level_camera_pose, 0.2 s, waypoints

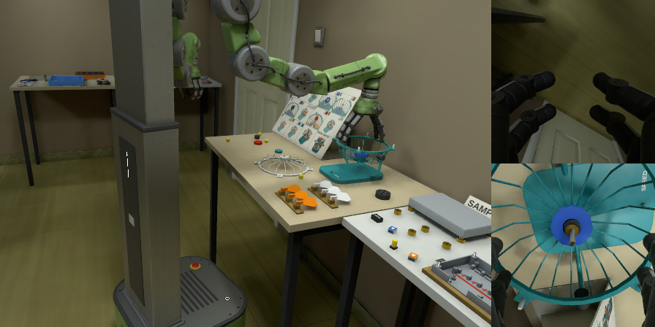R 442 379 1308, -2 100 3, -97 -1 -22, 126, tips 19 -74 146, 18 74 147, -18 74 147, -18 -73 147. L -252 361 1840, 0 100 0, -84 0 55, 35, tips 18 26 147, 18 -25 147, -18 -25 147, -18 25 147. Base. Camera 516, 2 36 93, 100 -5 0
R611595577498600503403499478126t500500500i500500500m500500500r500500500 L437590710500600500416500555035t500500500i500500500m500500500r500500500 B500500500

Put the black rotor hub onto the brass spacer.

R611591573498600502402499478107t500514500i500488500m500487500r500512500 L437590710500600499417500555035
